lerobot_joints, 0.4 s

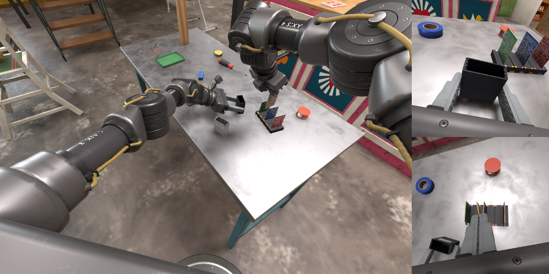R joints 105 -11 -120 51 -83 -1 16, 698 -107 164, 40 -41 -82, -72 -70 -1, 1. L joints 71 0 -84 13 -29 47 -133, 764 3 29, 31 -88 -37, -94 -33 0, 54. Torso joints 732. Camera 125 16 563, 62 13 -77, 20 -98 0
{"right_j1.pos": 105.5, "right_j2.pos": -11.3, "right_j3.pos": -120.5, "right_j4.pos": 50.6, "right_j5.pos": -83.3, "right_j6.pos": -0.8, "right_j7.pos": 15.9, "right_grip.pos": 0, "left_j1.pos": 70.9, "left_j2.pos": -0.4, "left_j3.pos": -84.3, "left_j4.pos": 12.8, "left_j5.pos": -29.4, "left_j6.pos": 46.8, "left_j7.pos": -133.5, "left_grip.pos": 50, "t1.pos": 732.4}

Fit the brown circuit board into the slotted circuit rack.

{"right_j1.pos": 106.5, "right_j2.pos": -16.1, "right_j3.pos": -132.9, "right_j4.pos": 46.1, "right_j5.pos": -83.4, "right_j6.pos": 13.3, "right_j7.pos": 25.5, "right_grip.pos": 0, "left_j1.pos": 70.9, "left_j2.pos": -0.5, "left_j3.pos": -84.6, "left_j4.pos": 12.8, "left_j5.pos": -29.0, "left_j6.pos": 46.9, "left_j7.pos": -133.1, "left_grip.pos": 41, "t1.pos": 732.9}
